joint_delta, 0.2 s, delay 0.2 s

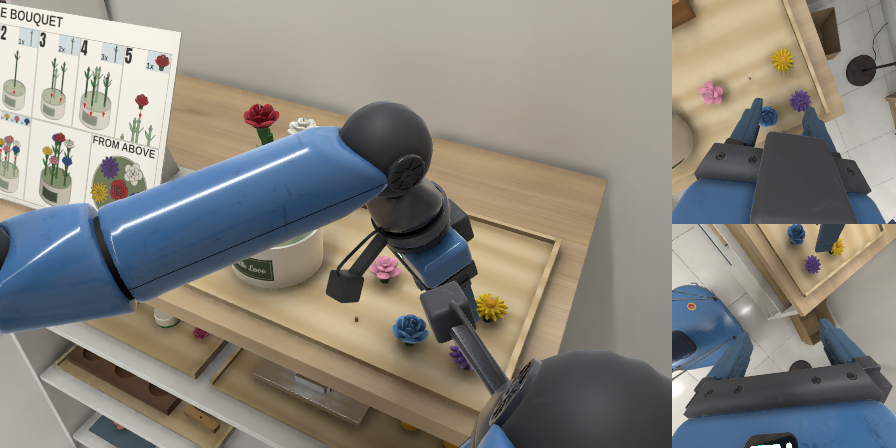R joints 8 -32 136 15 -79 105, 332 -196 985, 44 19 -88, 84 -42 34, 94. L joints -36 14 86 -1 -77 3, 512 -94 938, 33 -21 -92, -55 -84 0, 59. Torso joints 804. Base. Camera 90 -211 1375, 67 40 -62, 51 -86 -1

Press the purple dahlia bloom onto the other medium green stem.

R499500500500500501500 L462510438490554533500 B500500500
